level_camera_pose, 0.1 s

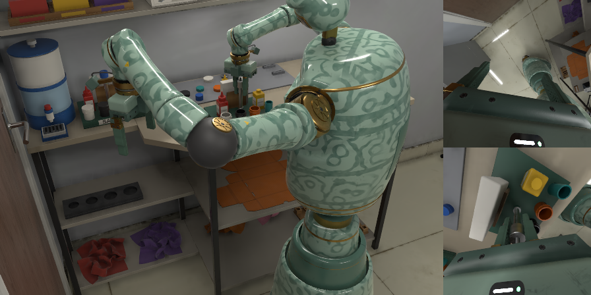R 49 775 1530, 1 100 0, 87 -1 -50, 24. L -211 564 896, 0 100 0, 39 0 92, 110. Base. Camera 889, -2 56 83, 100 3 0
R512694632501600500587499450024 L447641474500600500539500592110 B500500500

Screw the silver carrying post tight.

R512694632503600501555499416000
